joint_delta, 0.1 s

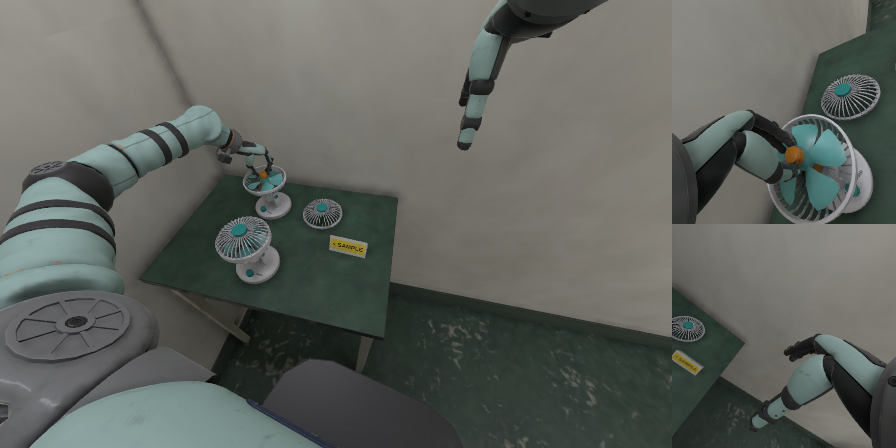R joints 142 50 -89 106 -108 97 -124, 405 -3 467, 0 0 -100, 100 0 0, 81, tips 13 -10 103, 18 89 104, 3 90 105. L joints 53 77 -52 66 126 -60 -21, 565 473 150, -1 0 -100, -88 48 1, 22, tips 9 -20 105, 19 -53 105, 3 -57 106. Torso joints 271. Base. Camera 118 32 594, 58 26 -77, 37 -93 -4

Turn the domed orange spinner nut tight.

R500501500501500500500500 L520550426607318620789510t503504500i499491500m500496500 B500500500
